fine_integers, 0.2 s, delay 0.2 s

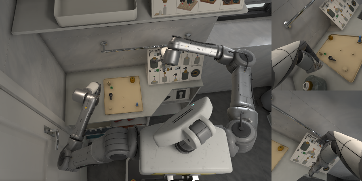R 605 8 361, 0 0 -100, 100 0 0, 104, tips 9 -10 133, 25 112 135, 7 113 135, -11 113 131. L 470 424 180, 3 -2 -100, -94 35 -4, 3, tips 16 -36 134, 17 -62 136, 7 -49 68, -11 -47 60. Camera -58 169 1388, 41 0 -91, 0 -100 0
60539,762,36083,-22207,-22202,44,10370,876,-996,13308,2491,11223,13492,654,11267,13535,-1140,11307,13135,46980,42443,17960,-17839,25628,-502,255,1624,-3648,13408,1741,-6162,13553,720,-4883,6792,-1084,-4682,6043

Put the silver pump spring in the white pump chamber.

60468,822,36124,-22207,-22207,24,10370,877,-993,13308,2491,11221,13493,654,11266,13535,-1140,11305,13136,47415,51324,18387,-17855,25590,-493,0,1708,-4810,13075,1934,-5070,13180,717,-4879,6773,-1083,-4690,6045
